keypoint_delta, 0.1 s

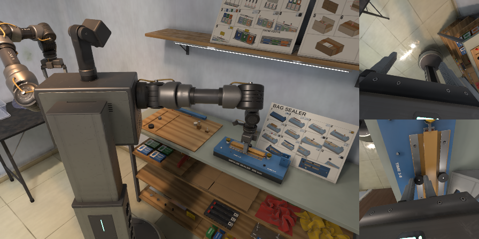R 356 781 979, 0 100 0, 49 0 87, 24. L -754 506 1330, 0 100 0, 100 0 3, 110. Base. Camera 864, 0 52 86, 100 1 0

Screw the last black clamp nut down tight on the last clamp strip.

R500499500490500517511500484 L499500500 B500500500
